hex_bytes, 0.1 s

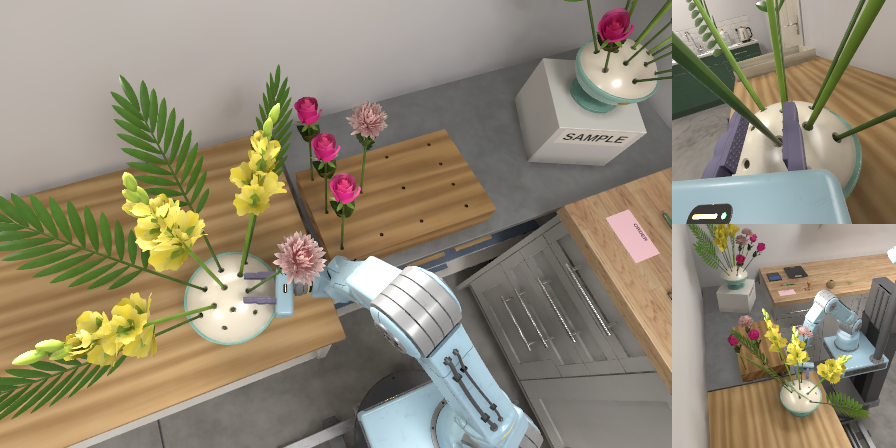R -119 812 216, -99 -13 -5, -5 -1 100, 37. Base. Camera 1793, 6 92 39, 100 -7 0

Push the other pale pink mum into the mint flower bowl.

7F981A7F78008008006C9800800800
